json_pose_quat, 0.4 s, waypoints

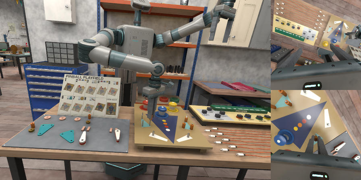R 609 -181 104, 0 0 -100, 25 -97 0, 15. L 631 231 533, 0 0 -100, 0 -100 0, 128. Base. Camera 1130 -598 452, -82 48 -30, 48 87 7
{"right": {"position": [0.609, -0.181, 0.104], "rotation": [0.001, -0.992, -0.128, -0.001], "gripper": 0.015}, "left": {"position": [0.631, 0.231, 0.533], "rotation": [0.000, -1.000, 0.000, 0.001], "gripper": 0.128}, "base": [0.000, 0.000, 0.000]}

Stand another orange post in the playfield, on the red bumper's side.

{"right": {"position": [0.609, -0.181, 0.072], "rotation": [-0.001, -0.992, -0.129, 0.002], "gripper": 0.000}, "left": {"position": [0.632, 0.231, 0.533]}}
